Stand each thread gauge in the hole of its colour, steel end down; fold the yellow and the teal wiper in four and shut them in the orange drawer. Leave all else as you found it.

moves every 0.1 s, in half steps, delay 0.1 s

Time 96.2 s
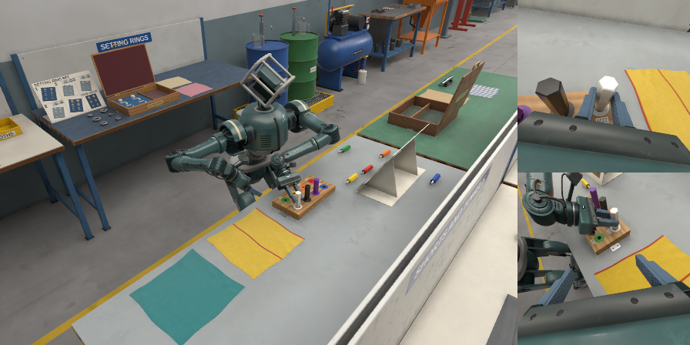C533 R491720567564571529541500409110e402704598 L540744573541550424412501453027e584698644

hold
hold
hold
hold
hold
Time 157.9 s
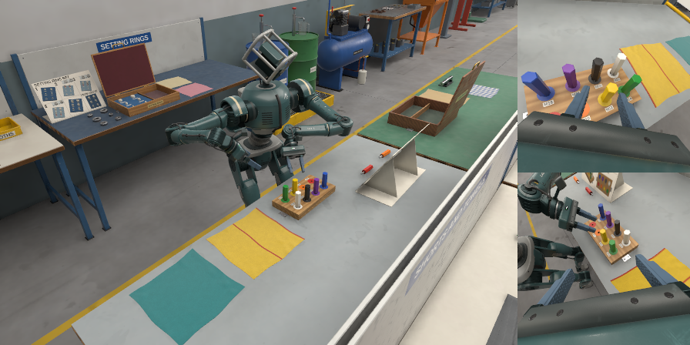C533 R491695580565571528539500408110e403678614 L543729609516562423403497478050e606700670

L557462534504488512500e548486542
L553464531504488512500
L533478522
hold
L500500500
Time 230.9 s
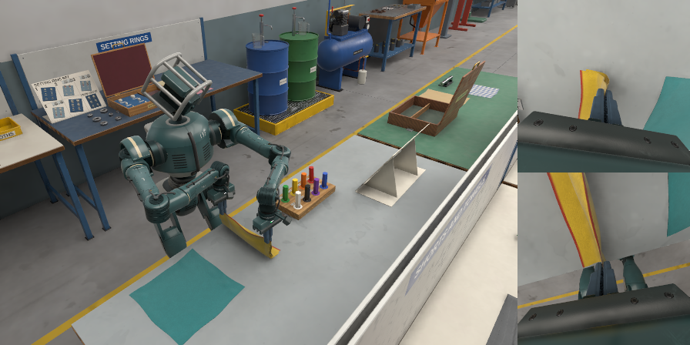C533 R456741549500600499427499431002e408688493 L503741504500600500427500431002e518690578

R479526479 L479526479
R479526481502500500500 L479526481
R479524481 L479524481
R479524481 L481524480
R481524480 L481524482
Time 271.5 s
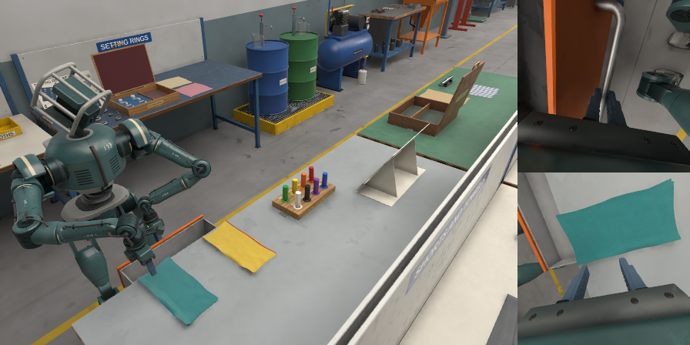C533 R399733467510599510571500429055e319681459 L380792553527592471435540565012e429715599

L479504541517502508500
L479504541517502508500
L479504541517502506500
L479504541517502506500
L479504541517502508500e500500498
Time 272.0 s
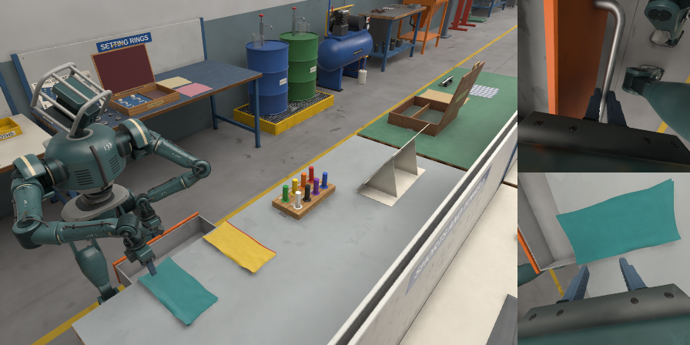C533 R399733467510599510571500429055e319681459 L374792560519596478433529568012e429716601

L481504541515502508500e502498500
L489504534513502504500
hold
L504504518
hold
L506504515508502497523
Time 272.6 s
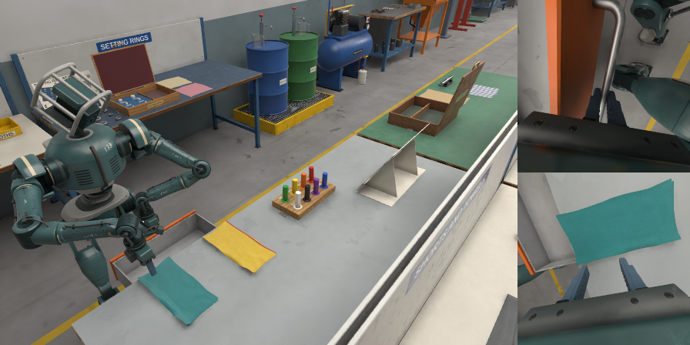C533 R399733467510599510571500429055e319681459 L370792564513598483431521569012e429716600

hold
hold
hold
hold
hold
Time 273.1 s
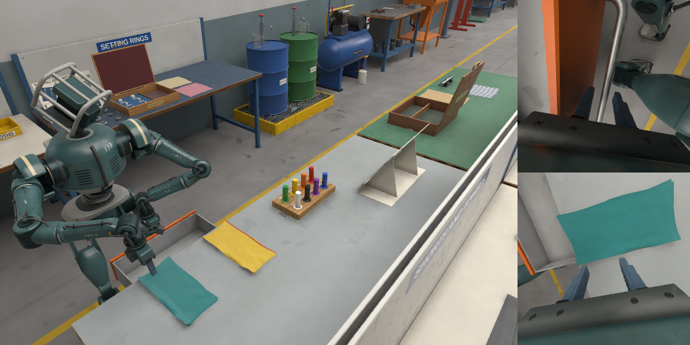C533 R399733467510599510571500429055e319681459 L371792565515598486432520570034e429716600

hold
hold
L493480507501500508500
L491458507502498514500
L489444508504498518500
L496444499504498518520
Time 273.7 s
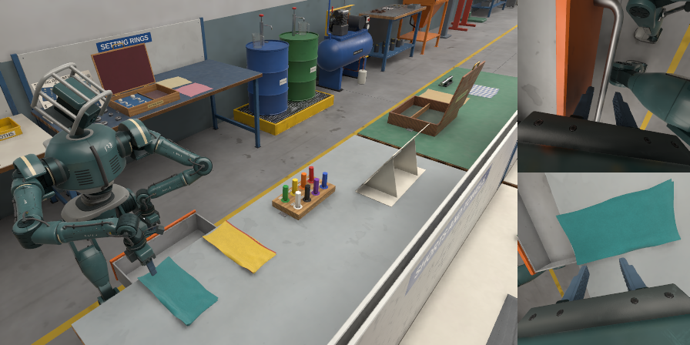C533 R399733467510599510571500429055e319681459 L370787566509599487430515570035e430713602

L492444487502498518500
L489444475502496516500
L486440470502496514500
L487444467502498512500e511466476
L494462475
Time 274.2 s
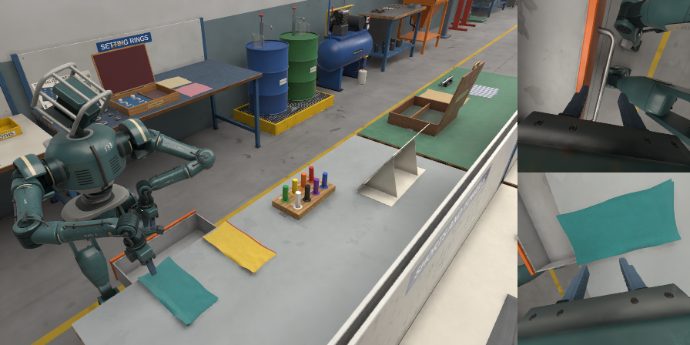C533 R399733467510599510571500429055e319681459 L367772561494599490427503568055e434705603

L497486492
hold
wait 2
L500502500
hold
L500504500
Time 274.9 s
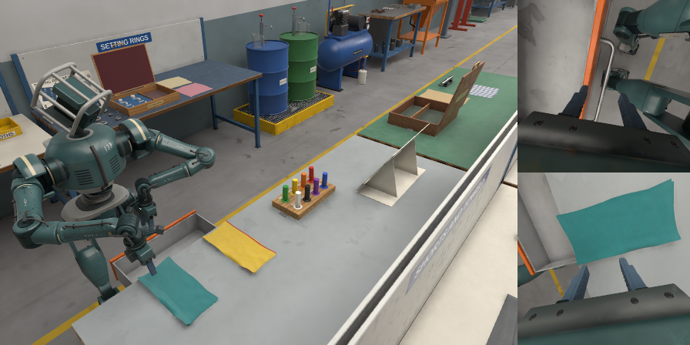C533 R399733467510599510571500429055e319681459 L367769559493599490427502568055e435701601

hold
hold
hold
R506508497 L520482467500498502500
R513516492500498500500 L539464434
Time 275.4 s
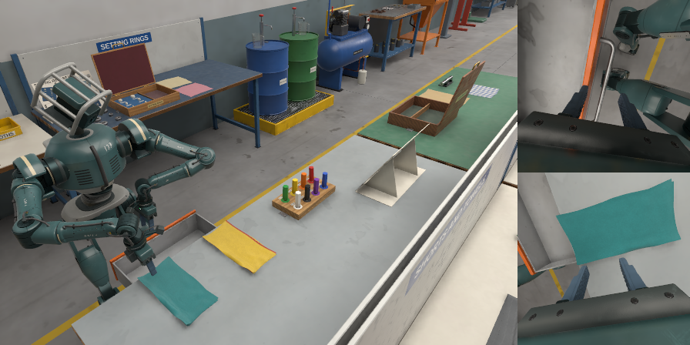C533 R399733467510599510571500429055e319681459 L367769559493599490427501568055e435702601

R517522490 L551456414
R516522488500498500500 L549458416500500502500
R517520490 L547458419
R517520490498498500500 L549456418
R517520490 L549458418500500502500e500464472
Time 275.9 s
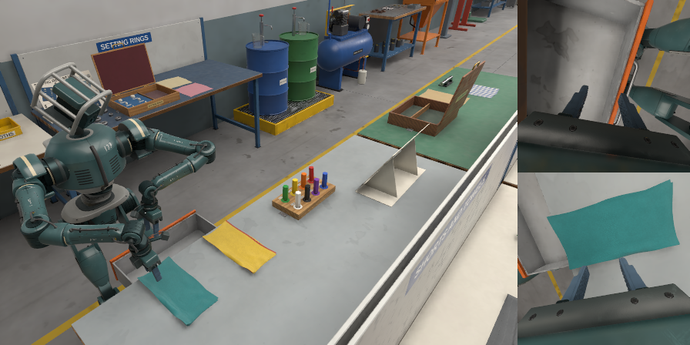C533 R404739465509599510572500430055e323683462 L379758538491599490426500567055e437691596

R517520492500498500500 L549460418
R517520492 L555474418
R517520490500498500500 L561490419
R517520490500498498500 L566498420
R517520490500498498500 L568500420
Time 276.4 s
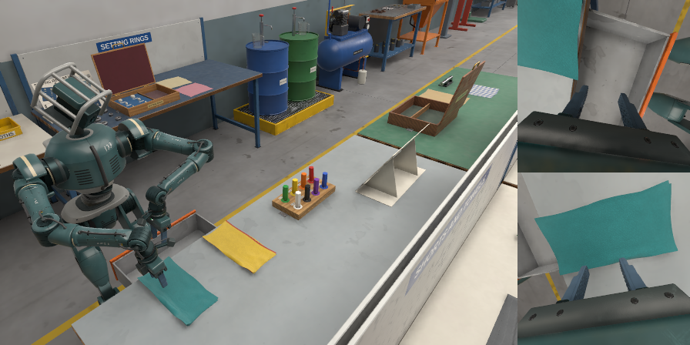C533 R408744462509599510573500432055e328685466 L394750517490599490426499567055e436686588

R517520490500498500500 L568500420
R517520490500498500500 L566500420e481498452
R511518494 L566498420e479494450
R504516497 L568498420
R500516500 L568498420
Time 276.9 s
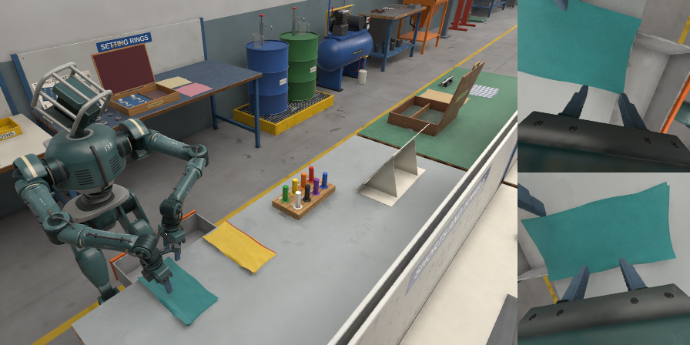C533 R412749460509599511574500433055e333688470 L412750496489599490426499567055e432685576

R500514500 L566498422
R500516500 L549506443
R500516500 L535516463
R500510500e502498502 L528520472
L525518476
